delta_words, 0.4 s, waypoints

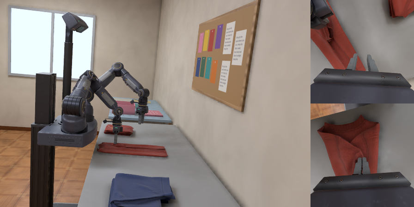R -229 606 1796, 2 98 -21, -9 21 97, 2. L -63 470 1915, 0 100 0, 41 0 91, 29. Base. Camera 642, 2 16 99, 100 -10 0

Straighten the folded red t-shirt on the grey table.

R down 2 near 10 close 2 L right 0
